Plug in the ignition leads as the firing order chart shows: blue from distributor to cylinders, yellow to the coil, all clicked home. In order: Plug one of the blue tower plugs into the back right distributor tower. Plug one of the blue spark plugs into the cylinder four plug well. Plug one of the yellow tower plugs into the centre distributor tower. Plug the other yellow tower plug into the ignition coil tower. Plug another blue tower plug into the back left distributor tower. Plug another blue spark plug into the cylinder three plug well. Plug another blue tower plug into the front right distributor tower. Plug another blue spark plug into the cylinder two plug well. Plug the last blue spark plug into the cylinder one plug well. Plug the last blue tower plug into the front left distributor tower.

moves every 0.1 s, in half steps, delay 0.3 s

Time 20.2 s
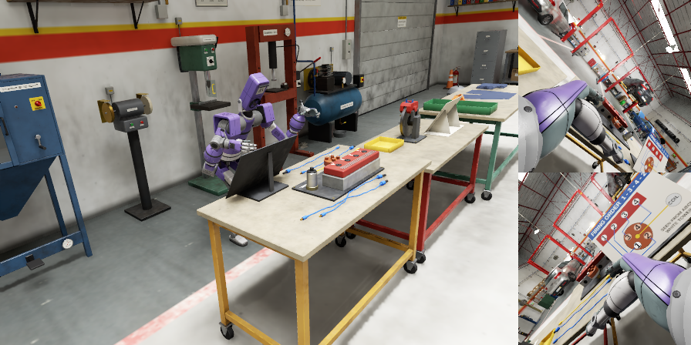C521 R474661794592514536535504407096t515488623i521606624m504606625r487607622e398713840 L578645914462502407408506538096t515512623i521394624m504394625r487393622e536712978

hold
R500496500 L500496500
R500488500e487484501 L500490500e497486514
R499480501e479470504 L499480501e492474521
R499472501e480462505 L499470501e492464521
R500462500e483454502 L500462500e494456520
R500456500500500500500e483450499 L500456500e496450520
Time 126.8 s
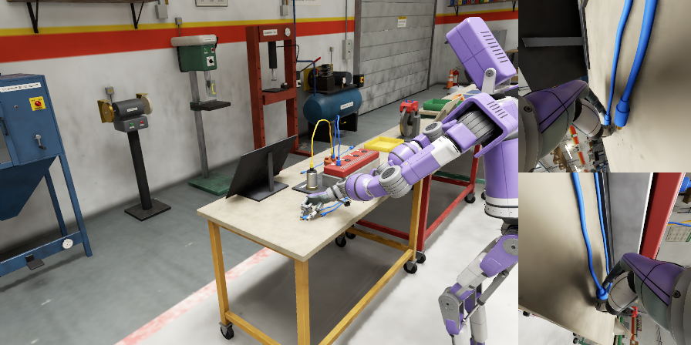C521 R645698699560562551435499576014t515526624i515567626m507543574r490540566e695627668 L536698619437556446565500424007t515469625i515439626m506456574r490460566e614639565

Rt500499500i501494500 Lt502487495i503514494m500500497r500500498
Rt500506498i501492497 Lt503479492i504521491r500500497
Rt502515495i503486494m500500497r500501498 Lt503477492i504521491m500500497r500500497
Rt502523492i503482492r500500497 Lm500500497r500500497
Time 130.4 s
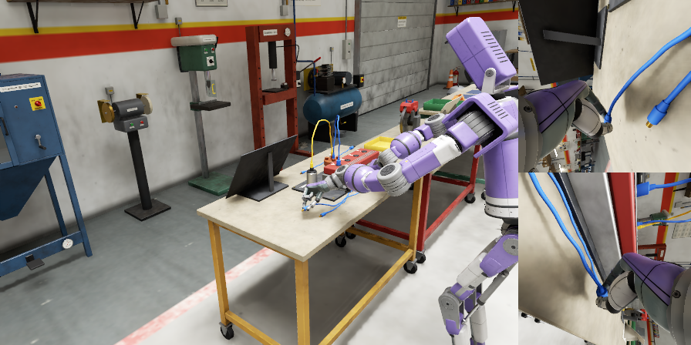C521 R643683697548576544434499575007t515530624i516560625m507545563r490538558e703618681 L538683621445571456567506426002t515467624i516443626m507456565r490462559e609633556

R478456490494496529500e522484518 L509458505535506492500
R476458488495496532500e522488518 L509462505533508494500
R476458488496494533500e522490518 L509462505533508494500
R476456488498494534500e523490516 L511462506533506494500
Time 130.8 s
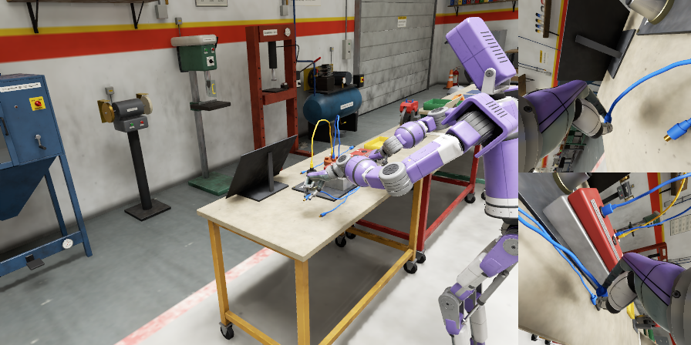C521 R638672695530586541432489573007t515530624i516560625m507545563r490537558e708612686 L540672623449583477566520427002t515467624i516443626m507456565r490462559e608628546

R476454488496494533500 L511462506535506495500
R473456489495494535500 L509464505535506495500
R475458490495494535500 L509464505533506494500
R476458488496494533500 L511464506533508494500
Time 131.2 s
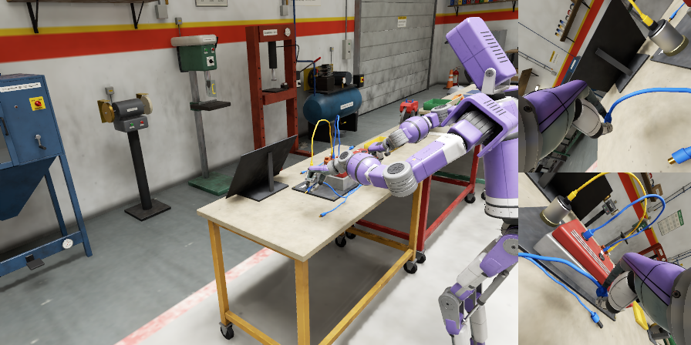C521 R633664693508591540434475571007t515530624i516560625m507545563r490537558e711610689 L542665625452588499563534431002t515467624i516443626m507456565r490462559e608626539

R476458488495494535500 L510462503533508494500
R476460488495494535500e515500507 L510464503533506494500
R476460488497494536500 L509464505535506495500
R476460488496494533500 L508468506532506495500
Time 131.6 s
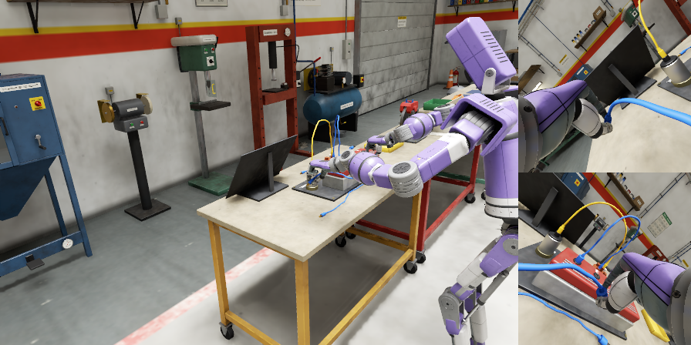C521 R625653690480591536440459569007t515530624i516560625m507545563r490537558e717610692 L545656627457586527562550439002t515467624i516443626m507456565r490462559e610622529

R481468492497496526500 L506474505527506496500e509502486
R487478494498498519500 L505482504520504498500e506502489
R493488497500498510500 L502490501e504504495
L502498501503500500500
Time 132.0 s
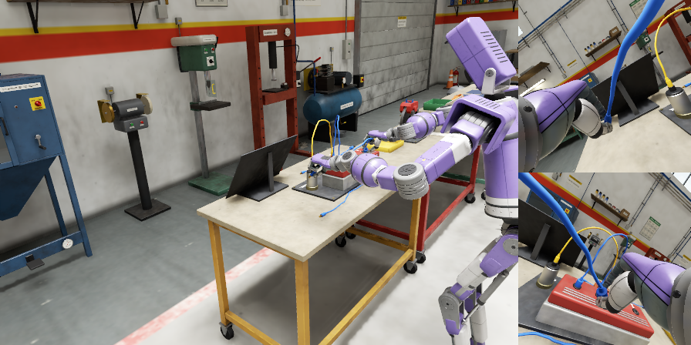C521 R619644687457584532448448568007t515530624i516560625m507545563r490537558e719611692 L547649629462579549561561449002t515467624i516443626m507456565r490462559e612622525

hold
hold
hold
hold
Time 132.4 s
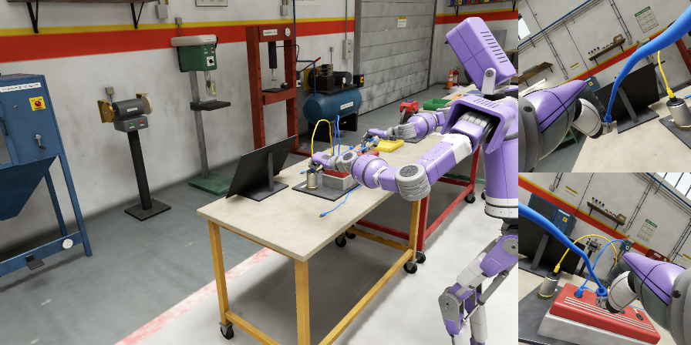C521 R618643687453582532450446567007t515530624i516560625m507545563r490537558e719612692 L547647629463576553561563452002t515467624i516443626m507456565r490462559e612623525

hold
hold
hold
hold
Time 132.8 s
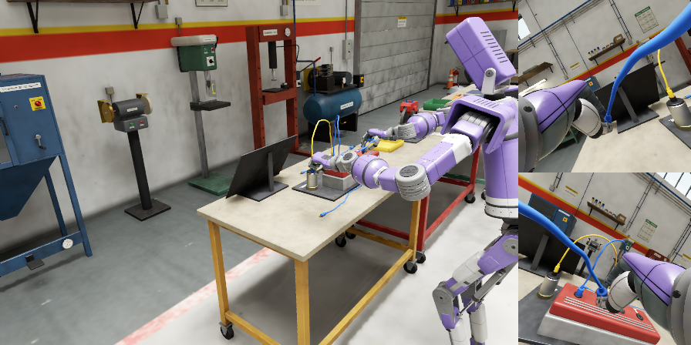C521 R618643687453582532450446567007t515530624i516560625m507545563r490537558e719612692 L547647629462576552561563452002t515467624i516443626m507456565r490462559e613623525

B501498501
B503494503
B505489505
B507485506
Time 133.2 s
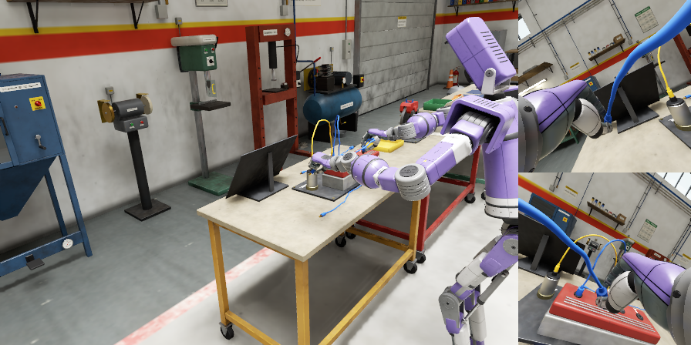C521 R618643687453582532450446567007t515530624i516560625m507545563r490537558e719612692 L547647629462576552561563452002t515467624i516443626m507456565r490462559e613623525

B509482507
B510479509
B511476511
B513472512
